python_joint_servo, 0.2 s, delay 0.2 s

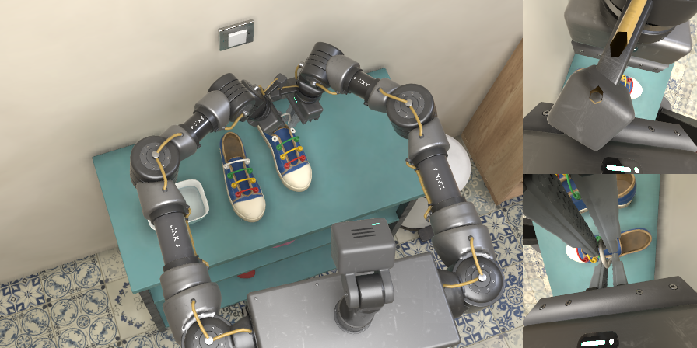R joints 93 4 -111 53 -65 27 39, 640 -62 957, -6 26 -96, 97 25 1, 10. L joints 92 10 -98 73 -53 10 81, 632 -26 1003, 13 -48 -87, -97 -25 -1, 10. Torso joints 783. Base. Camera -175 261 2674, 37 -11 -92, -23 -97 3
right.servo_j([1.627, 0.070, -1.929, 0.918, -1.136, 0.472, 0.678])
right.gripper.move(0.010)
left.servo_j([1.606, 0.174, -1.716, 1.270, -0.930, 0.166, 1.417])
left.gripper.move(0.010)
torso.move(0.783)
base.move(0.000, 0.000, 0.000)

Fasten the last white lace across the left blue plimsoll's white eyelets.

right.servo_j([1.520, 0.245, -1.823, 0.983, -0.977, 0.518, 0.577])
right.gripper.move(0.000)
left.servo_j([1.471, 0.294, -1.709, 1.405, -0.746, 0.012, 1.311])
left.gripper.move(0.000)
